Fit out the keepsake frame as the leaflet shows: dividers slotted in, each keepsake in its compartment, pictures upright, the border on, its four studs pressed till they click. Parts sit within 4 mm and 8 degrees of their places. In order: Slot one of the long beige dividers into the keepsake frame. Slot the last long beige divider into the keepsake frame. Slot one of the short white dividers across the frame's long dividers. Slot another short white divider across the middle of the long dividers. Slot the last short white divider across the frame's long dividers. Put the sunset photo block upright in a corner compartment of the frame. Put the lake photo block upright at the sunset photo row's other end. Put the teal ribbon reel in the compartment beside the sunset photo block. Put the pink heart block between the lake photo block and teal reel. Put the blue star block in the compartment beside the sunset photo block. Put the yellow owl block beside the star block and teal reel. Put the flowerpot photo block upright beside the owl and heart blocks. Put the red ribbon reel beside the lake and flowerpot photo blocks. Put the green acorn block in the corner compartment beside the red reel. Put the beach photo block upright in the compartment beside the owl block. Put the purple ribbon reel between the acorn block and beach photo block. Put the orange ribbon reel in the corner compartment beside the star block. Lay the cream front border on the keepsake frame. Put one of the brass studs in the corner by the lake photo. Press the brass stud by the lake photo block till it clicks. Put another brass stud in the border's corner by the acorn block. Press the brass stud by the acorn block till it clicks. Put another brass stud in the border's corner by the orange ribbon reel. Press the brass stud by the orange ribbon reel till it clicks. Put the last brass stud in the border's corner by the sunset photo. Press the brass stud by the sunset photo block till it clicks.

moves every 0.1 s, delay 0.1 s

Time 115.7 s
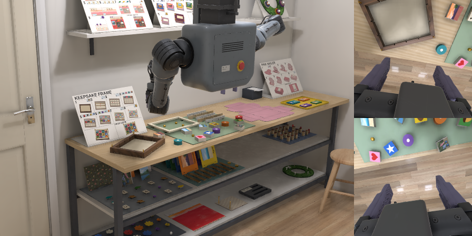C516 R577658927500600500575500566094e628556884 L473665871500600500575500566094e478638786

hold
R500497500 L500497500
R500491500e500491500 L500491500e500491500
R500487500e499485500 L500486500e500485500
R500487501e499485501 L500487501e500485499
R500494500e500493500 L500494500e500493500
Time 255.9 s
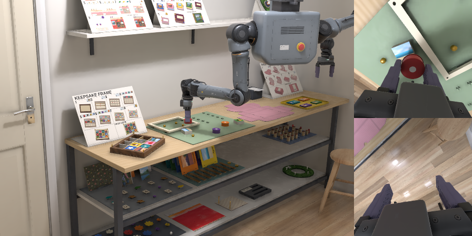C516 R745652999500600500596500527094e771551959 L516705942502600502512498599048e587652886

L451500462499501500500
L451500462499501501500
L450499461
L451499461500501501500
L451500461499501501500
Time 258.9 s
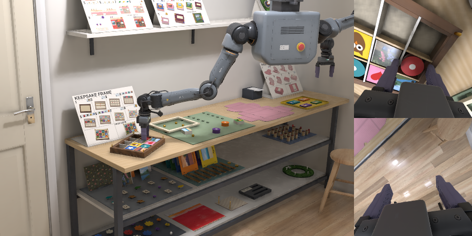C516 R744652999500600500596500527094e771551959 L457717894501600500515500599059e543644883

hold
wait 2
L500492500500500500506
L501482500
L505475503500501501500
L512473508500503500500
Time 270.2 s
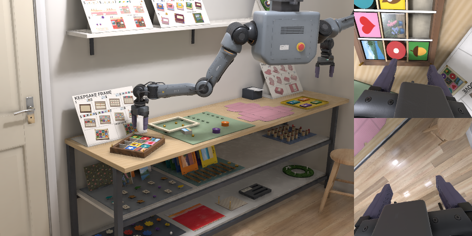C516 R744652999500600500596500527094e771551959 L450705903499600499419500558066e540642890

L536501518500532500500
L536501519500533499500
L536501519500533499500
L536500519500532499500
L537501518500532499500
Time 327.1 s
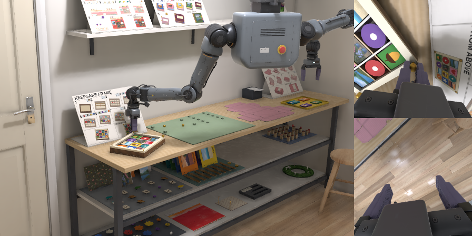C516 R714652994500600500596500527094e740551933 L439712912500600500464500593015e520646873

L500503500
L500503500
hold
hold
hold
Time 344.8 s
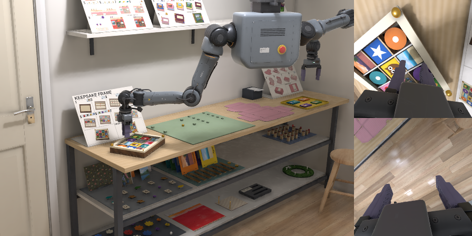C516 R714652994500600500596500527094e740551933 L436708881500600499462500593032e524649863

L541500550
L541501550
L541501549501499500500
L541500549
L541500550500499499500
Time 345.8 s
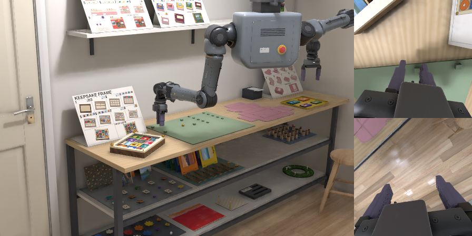C516 R714652994500600500596500527094e740551933 L480708933499600499458501591032e540652866

L540500550
L541500550500499499500
L541500550500499499500
L539503548500499500500
L536508543e506493527
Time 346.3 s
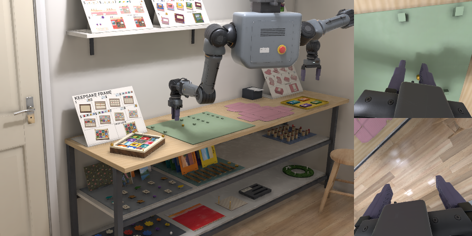C516 R714652994500600500596500527094e740551933 L504709963500600499456501590032e540648882

L527516531501499500500e508494522
L516522518e508494517
L507520508
L502513502
L500506500
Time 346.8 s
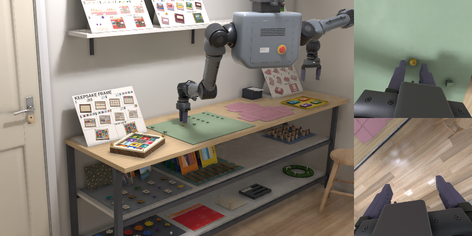C516 R714652994500600500596500527094e740551933 L513718973499600499455500589032e543646890

L500502500
hold
hold
L500503499
L499506499
L499508500
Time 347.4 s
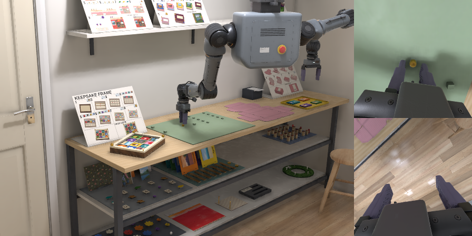C516 R714652994500600500596500527094e740551933 L512720972500600500455500589032e543646890

L500508501500500500468
L500507500
L500505499
hold
L500501500
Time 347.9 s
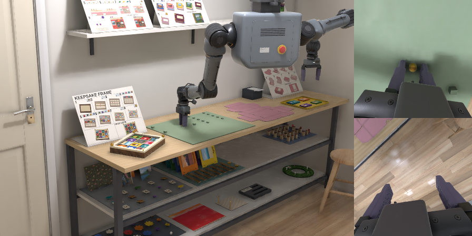C516 R714652994500600500596500527094e740551933 L512723973500600500455500589032e543645892

hold
hold
hold
hold
hold
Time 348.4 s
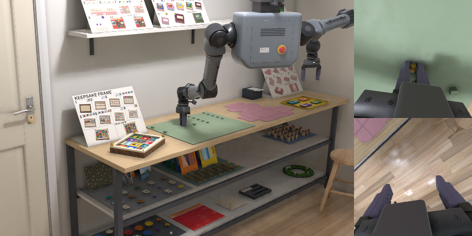C516 R714652994500600500596500527094e740551933 L512723973500600500455500589015e543645892

hold
L500491500
L499480499
L497469493
L494462484
L487469468
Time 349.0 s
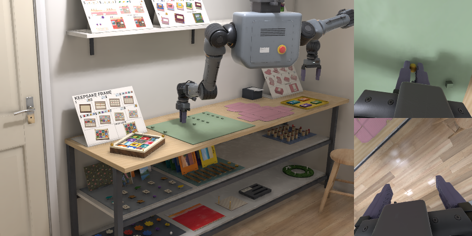C516 R714652994500600500596500527094e740551933 L511713971499600500455500589015e542648885

L481481454499501499500
L478492443499502500500
L476498440
L475501438500501500500
L475501439
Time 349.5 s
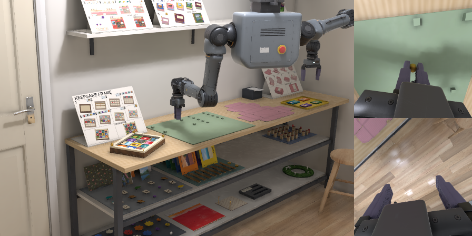C516 R714652994500600500596500527094e740551933 L500705943500600500457500590015e544652862

L476501439499501500500
L476501439
L475501439499501500500
L475500439499502500500
L475500439
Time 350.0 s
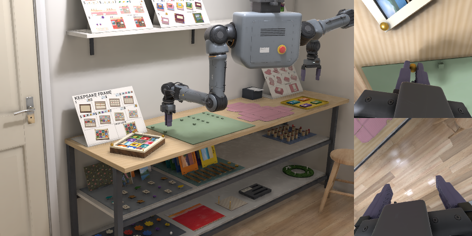C516 R714652994500600500596500527094e740551933 L488705913500600500459500591015e553652850

L476501439500501501500
L476500440500501501500
L476500440499501500500
L475500440499501500500
L475501440
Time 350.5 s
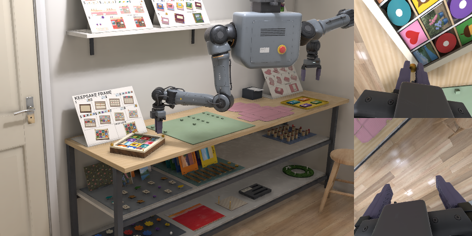C516 R714652994500600500596500527094e740551933 L475705879500600500461500592015e561652852

L475501440499501500500
L475500441499502500500
L477500445
L480500453
L486500468
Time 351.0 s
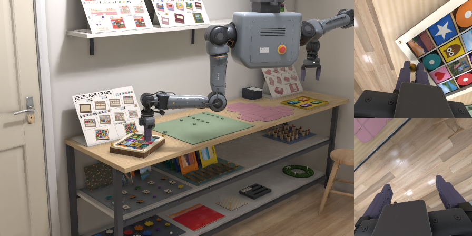C516 R714652994500600500596500527094e740551933 L461705846500600500463500593015e551652856

L492501483500501501500
L497504494
L499506499500500500500
L499504500
hold
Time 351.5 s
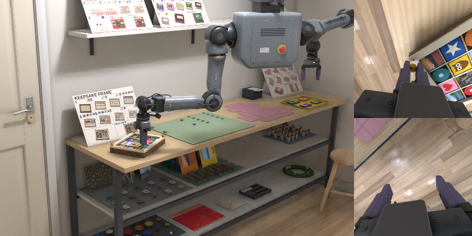C516 R714652994500600500596500527094e740551933 L457707836500600500464500593015e546652856

hold
L500501500
L500503500
L500504501
L500505501
L500506500
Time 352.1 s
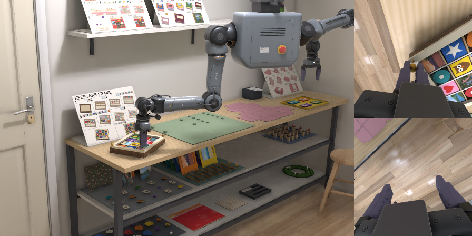C516 R714652994500600500596500527094e740551933 L457708837499600500464500593015e546652856

L500506500
L500505500
L500505500
L500505500
L500505500
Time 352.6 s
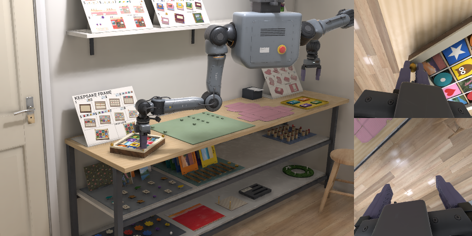C516 R714652994500600500596500527094e740551933 L457712837500600500464500593015e546652856

L500504500
L500503500
L500503500
hold
hold
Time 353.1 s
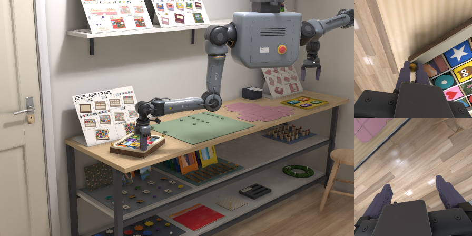C516 R714652994500600500596500527094e740551933 L457713837500600500464500593015e546652857

L500502500
L500503500500500499510
L500502500500500499507
hold
hold
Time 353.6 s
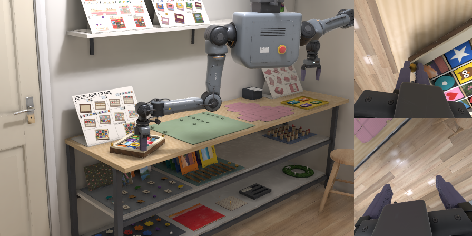C516 R714652994500600500596500527094e740551933 L457714837500600500464501593015e545652856

L500499500
L500495500
L500490500
L500489500
L499491500
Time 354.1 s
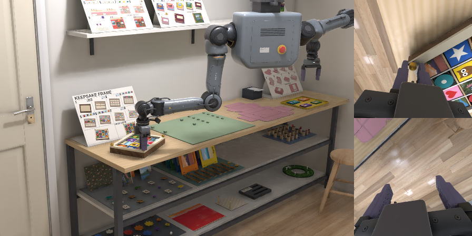C516 R714652994500600500596500527094e740551933 L457711837500600500464501593022e545652856

L500496500
hold
L500500500500500500478
hold
hold
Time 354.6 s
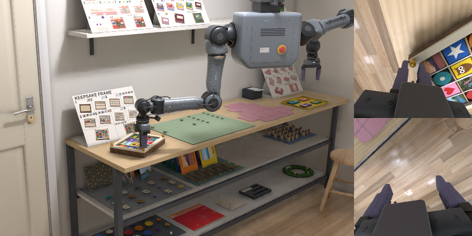C516 R714652994500600500596500527094e740551933 L457710837500600500464501593022e545652856

hold
hold
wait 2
L501503498
L501506497
L501508498
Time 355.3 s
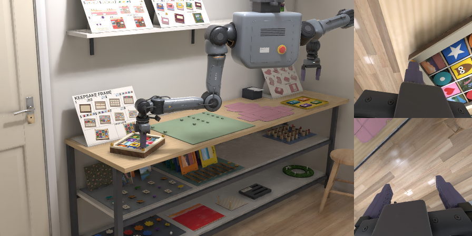C516 R714652994500600500596500527094e740551933 L457710836500600499464501593000e545652856

L500508500
L501510500
L501512500
L501513500
L501512500
